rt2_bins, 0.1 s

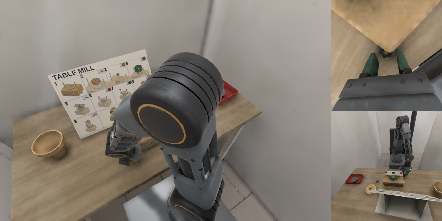R 324 99 42, 20 -17 -97, -65 -76 0, 45. Base. Camera 7 127 662, 56 -33 -76, -51 -86 0

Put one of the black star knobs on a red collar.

0 129 127 125 128 128 128 134 128 128 128
